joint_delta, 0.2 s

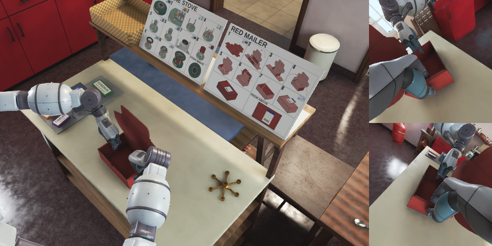R joints 41 36 -41 96 73 -70 -50, 607 -113 59, 0 1 -100, 13 99 1, 0, tips 23 47 152, 26 70 154, 9 56 79. L joints 52 39 -57 89 86 -63 -61, 622 104 42, 2 -4 -100, 2 100 -4, 1, tips 21 -42 154, 25 -70 152, 9 -58 78. Torso joints 546. Base. Camera 181 -788 1302, 47 45 -76, 69 -72 0

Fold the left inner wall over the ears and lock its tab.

R499499499495500501496500t504524491i503473487m500500500 L490501513489530502480499t504465486i503517493m500503502 B500500500
